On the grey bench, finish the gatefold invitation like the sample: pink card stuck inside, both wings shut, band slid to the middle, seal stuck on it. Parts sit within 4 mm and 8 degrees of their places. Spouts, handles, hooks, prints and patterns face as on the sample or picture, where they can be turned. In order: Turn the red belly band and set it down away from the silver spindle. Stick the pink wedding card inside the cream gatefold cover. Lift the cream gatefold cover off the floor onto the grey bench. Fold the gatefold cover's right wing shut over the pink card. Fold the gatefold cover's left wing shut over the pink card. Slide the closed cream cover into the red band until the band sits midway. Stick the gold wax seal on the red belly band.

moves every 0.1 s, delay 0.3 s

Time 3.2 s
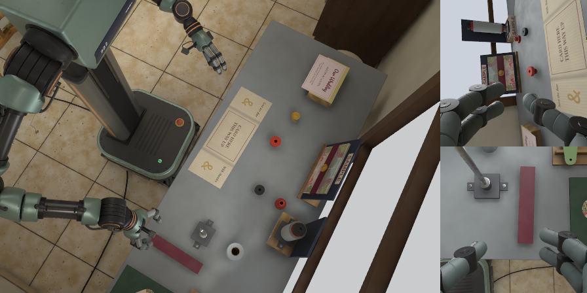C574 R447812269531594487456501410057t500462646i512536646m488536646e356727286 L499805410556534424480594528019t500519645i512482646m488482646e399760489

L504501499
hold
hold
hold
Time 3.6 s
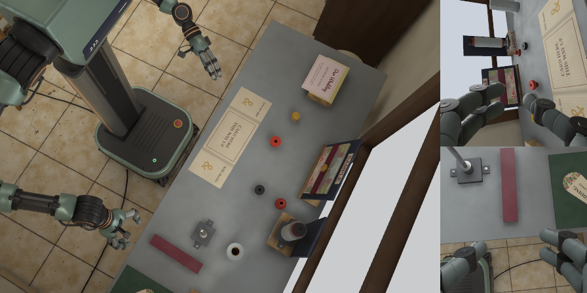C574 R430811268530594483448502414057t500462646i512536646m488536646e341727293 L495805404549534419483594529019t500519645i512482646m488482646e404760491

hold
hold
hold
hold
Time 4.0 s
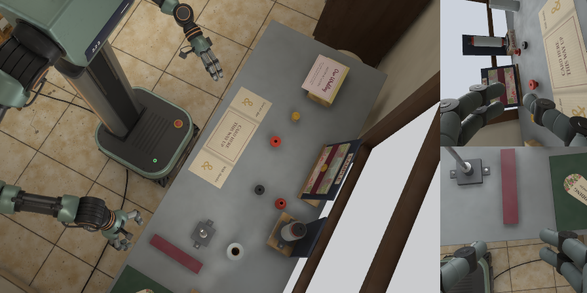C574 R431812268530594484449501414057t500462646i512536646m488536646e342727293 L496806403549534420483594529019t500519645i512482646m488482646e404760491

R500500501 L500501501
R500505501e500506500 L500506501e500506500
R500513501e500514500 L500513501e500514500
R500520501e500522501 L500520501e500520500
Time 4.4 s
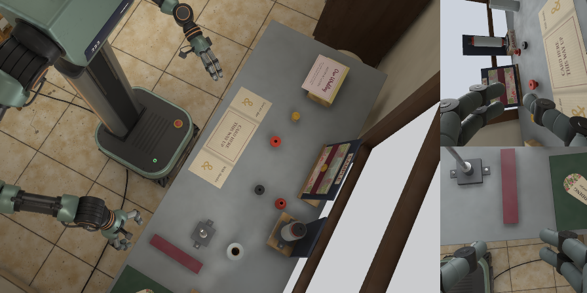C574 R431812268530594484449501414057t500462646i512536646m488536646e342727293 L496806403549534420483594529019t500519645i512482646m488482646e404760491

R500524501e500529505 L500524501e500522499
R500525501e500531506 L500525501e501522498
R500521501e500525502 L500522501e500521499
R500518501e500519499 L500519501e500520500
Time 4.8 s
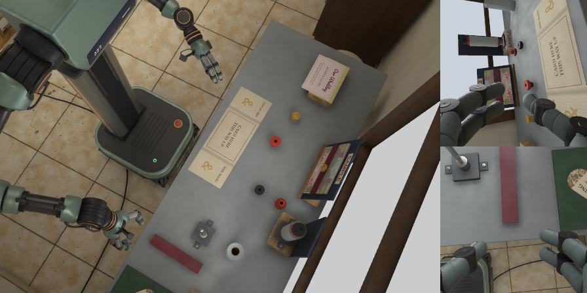C574 R431819268530594484449501414057t500462646i512536646m488536646e342733294 L496813404549534420482594529019t500519645i512482646m488482646e404765490

R500518501e500518499 L500518501e500520500
R500519501e500520500 L500519501e500520500
R500519501e500520499 L500520501e500520500
R500515501e501513496 L500516501e500519501
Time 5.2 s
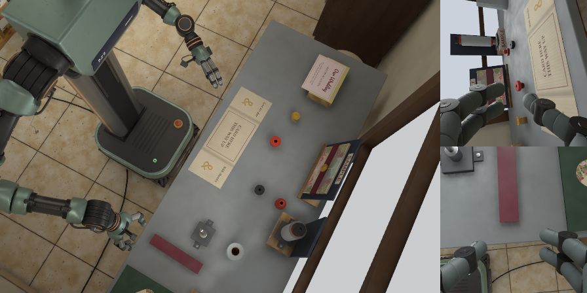C574 R431829268530594484449501414057t500462646i512536646m488536646e341744295 L496822403549534420483594529019t500519645i512482646m488482646e404775490

R500510501e501505492 L500511501e499516502
hold
hold
hold
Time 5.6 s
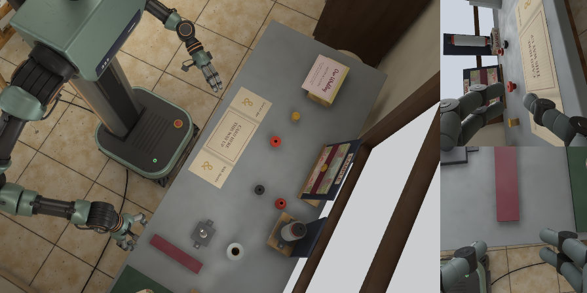C574 R431837268530594484448501414057t500462646i512536646m488536646e341752294 L496830403549534420483594529019t500519645i512482646m488482646e404783490

L500500501
hold
R503499499
R510499495
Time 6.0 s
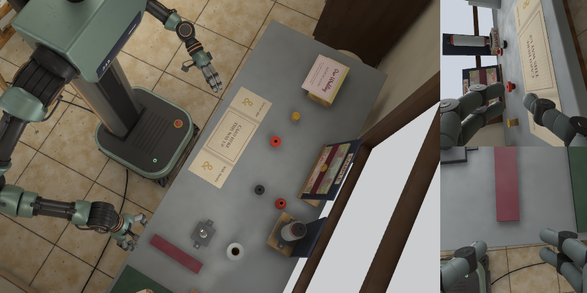C574 R431837268530594484449501414057t500462646i512536646m488536646e342752293 L496831404549534420483594529019t500519645i512482646m488482646e404785491

R520500489
R532500482499500500500
R537500481
R530500486
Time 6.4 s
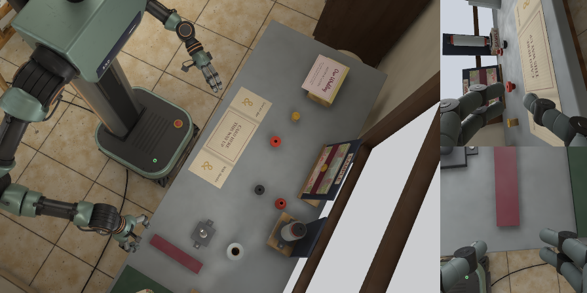C574 R434837266530594484449501414057t500462646i512536646m488536646e342757295 L496831404549534420483594529019t500519645i512482646m488482646e404785491

R520500491
R508499496
hold
hold
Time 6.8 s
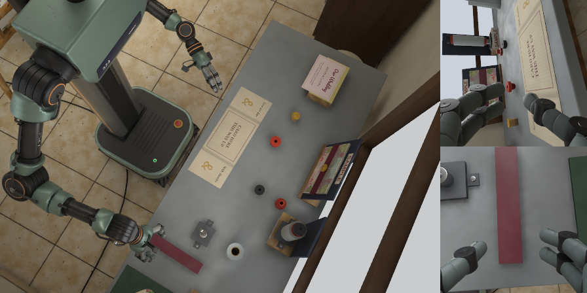C574 R448837259530594484449501414057t500462646i512536646m488536646e357778302 L496831403549534420482594529019t500519645i512482646m488482646e404785491

hold
R502503499502500503500
R506508498504500507500
R511515497507500513500
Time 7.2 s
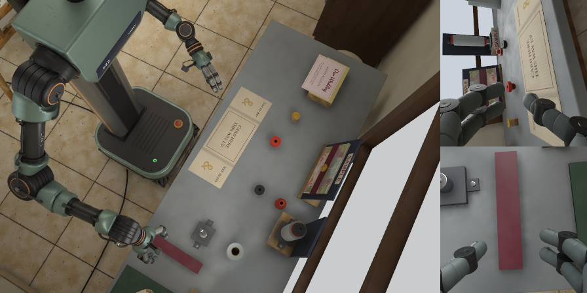C574 R449837258530594483449501414057t500462646i512536646m488536646e360780303 L496831404549534420483594529019t500519645i512482646m488482646e404785491

R515520496509500518500
R514521497509500517500
R511521499507500513500
R505518500503500507500
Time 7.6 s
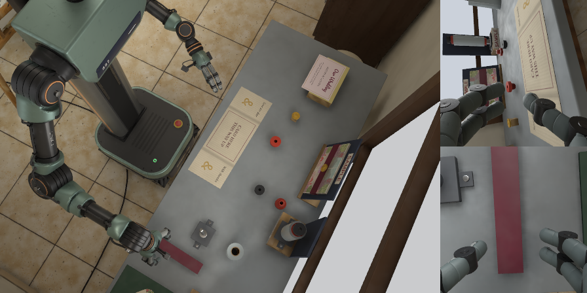C574 R452842256517598491449501414057t500462646i512536646m488536646e372785305 L496831404549534420483594529019t500519645i512482646m488482646e404785491

R501514501501500503500
R499509501
R499506501
hold
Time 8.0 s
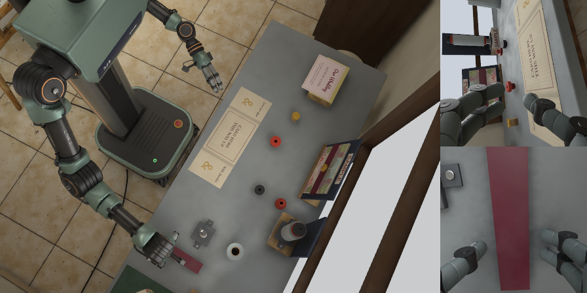C574 R456851256500600500449500414057t500462646i512536646m488536646e394787307 L496831403549534420482594529019t500519645i512482646m488482646e404785491

hold
R500499500
hold
hold
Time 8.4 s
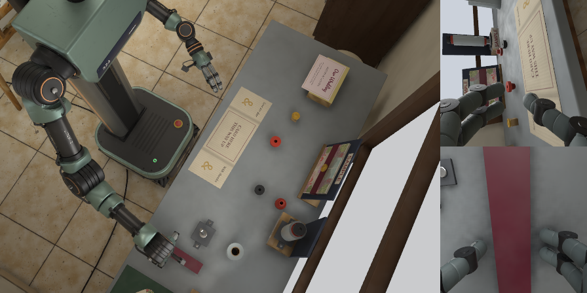C574 R456854256500600500449500414057t500462646i512536646m488536646e396787308 L496831404549534420482594529019t500519645i512482646m488482646e404785491

hold
hold
R499500501
R499502501
hold
Ri500501501m500501501
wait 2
R499501501500500500500t500505500i500495500m500495500
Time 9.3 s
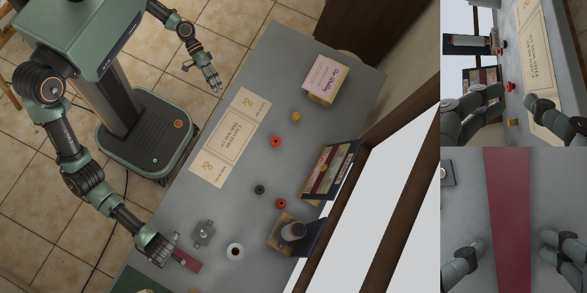C574 R456854256500600500449500414057t500462646i512536646m488536646e396787308 L496831404549534420482594529019t500519645i512482646m488482646e404785491

R499501501499500500500
R499500501t500505500i500495500m500495500
R498500501499500501500t500505500i500495500m500495500
Rt500505500i500495500m500495500
R499500501t500505500i500495500m500495500
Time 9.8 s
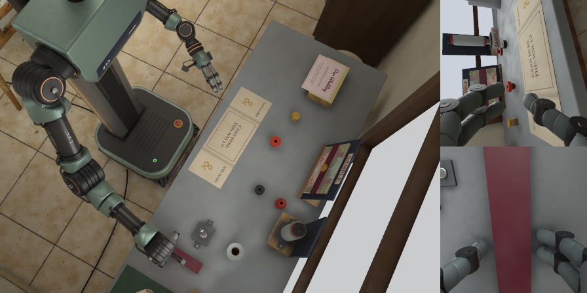C574 R456854256500600499449499414051t500464646i512532647m488533647e396787308 L496831404549534420482594529019t500519645i512482646m488482646e404785491

Rt500505500i500495500m500495500
Rt500506500i500495500m500495500
Rt500506500i500495500m500495500
Rt500501500i500499500m500495500
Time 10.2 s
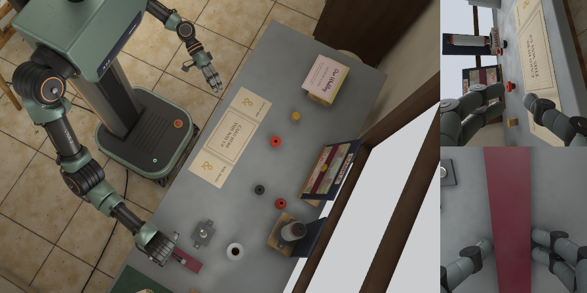C574 R456854256499600499449499414042t500468646i512527647m488527647e396787308 L496831404549534420482594529019t500519645i512482646m488482646e404785491

Rt500504498i500498499m500498499
Rt500507498i500496499m500496499
Rt500511497i500494498m500495498
R499498501m500494498
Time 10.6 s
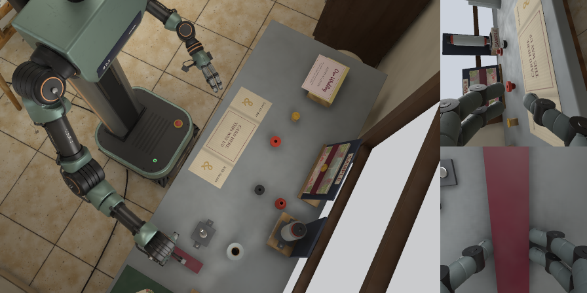C574 R456854256499600499449499414037t500470646i512524647m488523647e396787308 L496831404549534420482594529019t500519645i512482646m488482646e404785491

R499494501i500493498m500493498
R499490500
R499489500t500507499
R500490501
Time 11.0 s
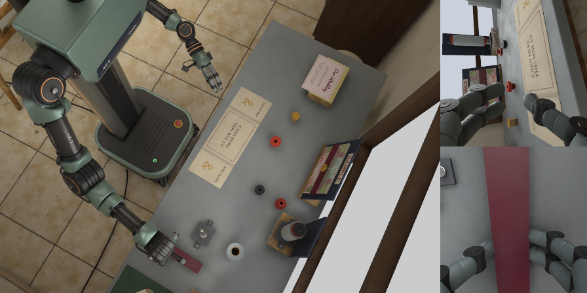C574 R455854256499600499449498414033t500473645i512523646m488523646e396787308 L496831403549534420482594529019t500519645i512482646m488482646e404785491

hold
hold
hold
R495493503
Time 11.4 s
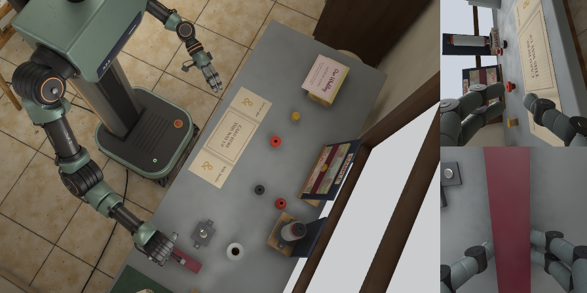C574 R455850256499600498449498414031t500474645i512522646m488522646e395787308 L496831404549534420482594529019t500519645i512482646m488482646e404785491

R489487506501499499500
R479484511501496499500
R471483514501492499500
R469487514501484500500
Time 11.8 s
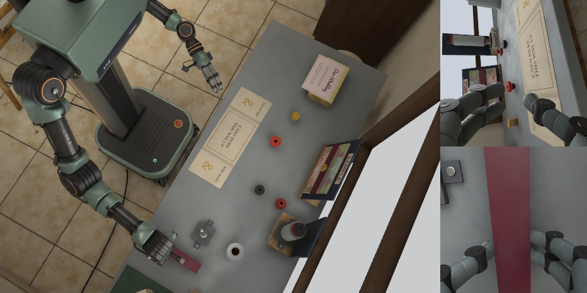C574 R454848257499600499449498414031t500474645i512522646m488522646e394787308 L496831403549534420482594529019t500519645i512482646m488482646e404785491

R473494510501477500500
R480499505501474500500
R485500502500472500500
R490502500500471500500
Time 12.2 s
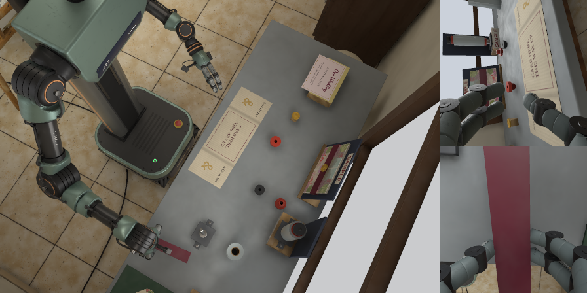C574 R442843262500600500466500406031t500474645i512522646m488522646e378786306 L496831404549534420483594529019t500519645i512482646m488482646e404785491

R492505498500471501500
R494507498500471501500
R495507498500471500500
R497507498500471499500
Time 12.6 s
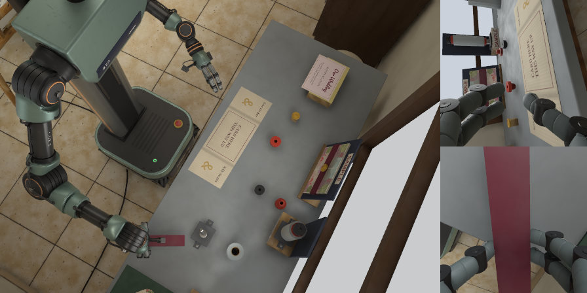C574 R437844262500600500508500400031t500474645i512522646m488522646e369783304 L496831404549534420483594529019t500519645i512482646m488482646e404785491

R498506498500470500500
R499506498499470500500
R500506498499471499500
R500506498499474499500
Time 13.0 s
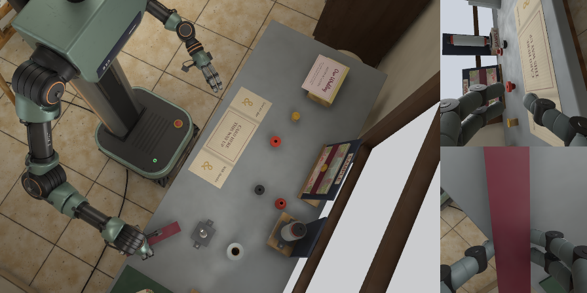C574 R435847261500600500549500413031t500474645i512522646m488522646e368783305 L496831403549534420483594529019t500519645i512482646m488482646e404785491

R500506498499477500500
R500508499499483500500
R500508500500490500500
R500507501
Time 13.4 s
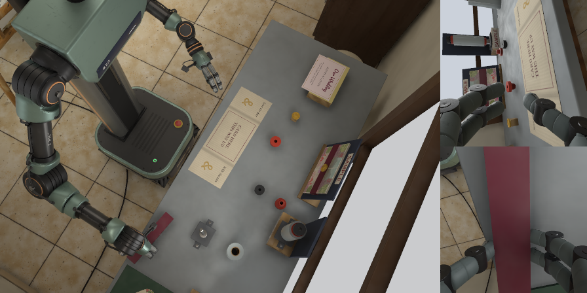C574 R435850260502600499580498441031t500474645i512522646m488522646e368784305 L496831403549534420482594529019t500519645i512482646m488482646e404785491

R500504501
hold
hold
Rt500505499i500495499m500495499
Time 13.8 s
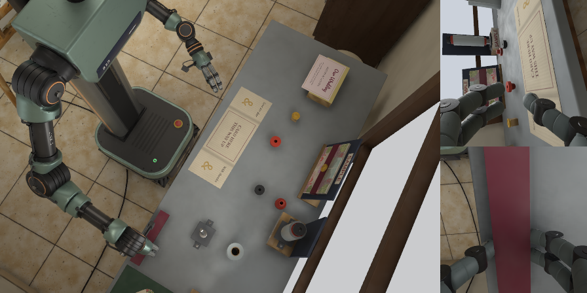C574 R435854260502600499588498452031t500474645i512522646m488522646e370785306 L496831403549534420482594529019t500519645i512482646m488482646e404785491

Rt500502500i500498500m500498500
Rt500499500i500501500m500501500
Rt500498500i500502500m500502500
Rt500497500i500503500m500503500
Rt500496500i500504500m500504500
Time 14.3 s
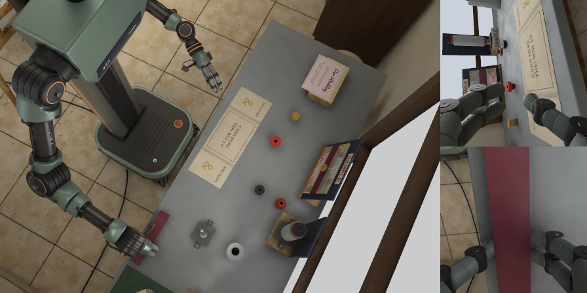C574 R435854260502600499587498452032t500473645i512523646m488523646e370786307 L496831404549534420482594529019t500519645i512482646m488482646e404785491

Rt500492500i500507500m500509500
Rt500492500i500507500m500507500
Rt500493500
Rt500498500
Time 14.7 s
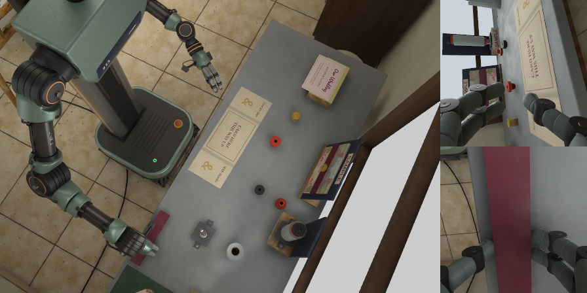C574 R435854260502600499587498452038t500471645i512526646m488526646e370786307 L496831404549534420482594529019t500519645i512482646m488482646e404785491

Rt500502500
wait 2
R500495501t500502500
R500490501
R500486500
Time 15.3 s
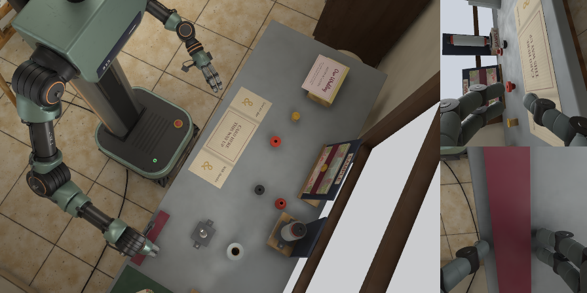C574 R435854260502600499587498451051t500464645i512533646m488532647e370786307 L496831403549534420482594529019t500519645i512482646m488482646e404785491

R500484501
R499489501
hold
hold
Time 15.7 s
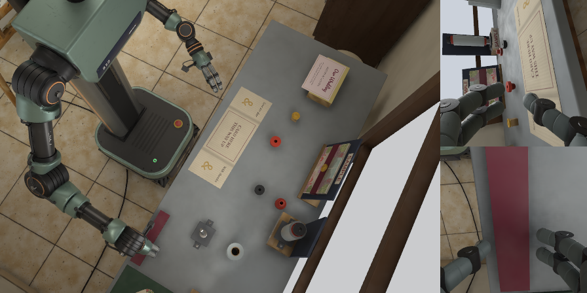C574 R435851259502600499587498452050t500466645i512533646m488532647e369784305 L496831403549534420482594529019t500519645i512482646m488482646e404785491

hold
R498496501498500496500t500508500i500492500m500492500 L506500504500499500500t500498500i500501500m500501500
R495492503496500492500t500512500i500488500m500488500 L515501509500497501500t500495498i500504499m500504499
R490486505493500488500t500512500i500488500m500488500 L526501515501495501500t500498500i500501500m500501500
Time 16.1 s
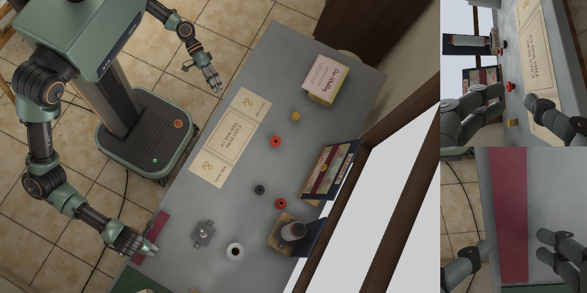C574 R435848259502600499587498451049t500466645i512533646m488532647e368783304 L496831403549534420482594529019t500519645i512482646m488482646e404785491

R489481508491499484500t500502500i500499500m500499500 L534502519502494501500t500501500
R493481516491498482500t500502500i500498500m500498500 L539502521502493501500t500502501
R498484523492497481500t500502500 L541503522501493502500
R505488534494494481500t500506499i500495499m500495499 L545503523501492502500
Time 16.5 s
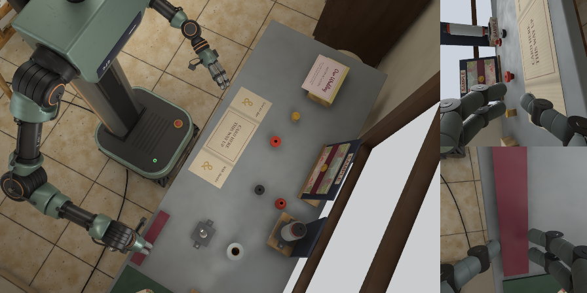C574 R432844260515598491586482452027t500478645i512522647m488522647e356777302 L505831408552536422480593529015t500516645i512484646m488484646e410786495

R513492545496491482500t500501500i500499500m500499500 L547504524502491502500
R517495550497491483500t500504499i500497499m500497499 L547504525502491502500
R518495552497490483500t500500501i500498500m500498500 L547504525502491502500
R518495553497490483500t500502500i500499500 L548504526502491502500
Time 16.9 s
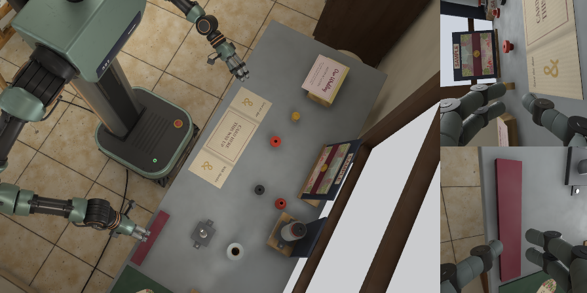C574 R433838272542589482580454462022t500480645i512520646m488520646e340750293 L524833417559539429474592529017t500518645i512484646m488484646e426787503

R518495551496490483500t500505498i500496499m500496499 L547504525502492502500
R518496550496490484500t500499500i500499501m500500501 L547503524502492502500
R516496546497491485500i500500501m500501501 L543504523502492502500
R515496543497492486500t500497501 L540504521502492502500
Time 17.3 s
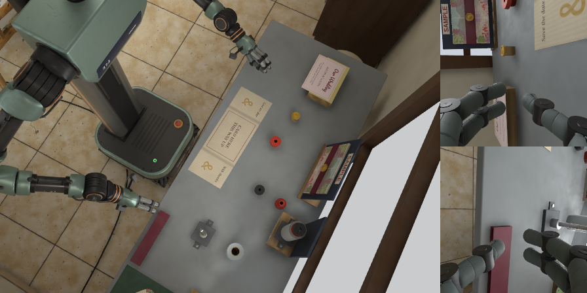C574 R442836295565574486571434475019t500482645i512519646m488518646e332758305 L545834428566543438468590528017t500518645i512484646m488484646e442786507

R513497538497493488500 L536503518502493501500
R512497535497493489500 L533502516502494501500
R512498533498492489500 L531502516501494501500
R512498533498492489500 L530502515501494501500
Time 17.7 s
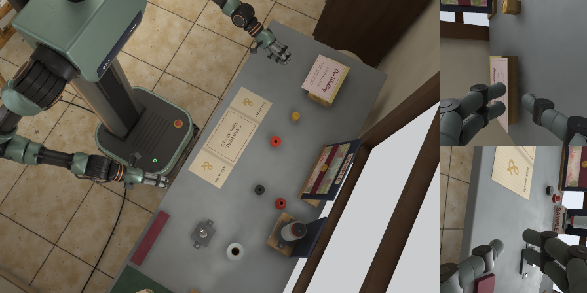C574 R449834312580559490558420487020t500481645i512518647m488518647e328775333 L562836437571546446463589527017t500518645i512484646m488484646e454786505

R512497532497493489500 L530502515502495502500
R510497529497494490500 L527501514502495501500
R508497523498495492500 L521501511501496501500
R505497514499496495500 L512501506
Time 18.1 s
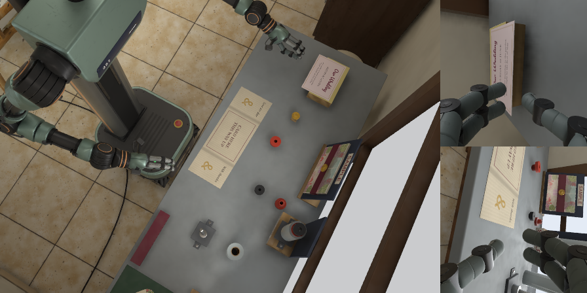C574 R456833329590543497543410496020t500481645i512518647m488518647e332783356 L578837444574548454458588525017t500518645i512484646m488484646e463787501

L504499502500499500500
hold
hold
hold
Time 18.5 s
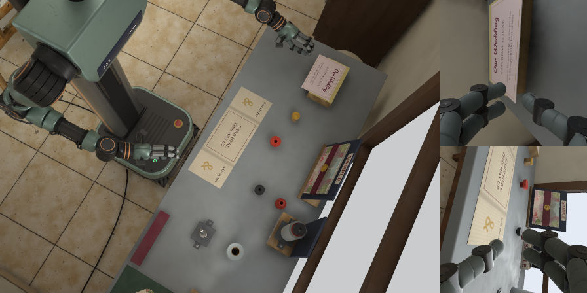C574 R459831338594534502534406500020t500481645i512518647m488518647e336785369 L586838449575550458456586524017t500518645i512484646m488484646e469787497

hold
hold
R499501499 L499498499
hold
hold
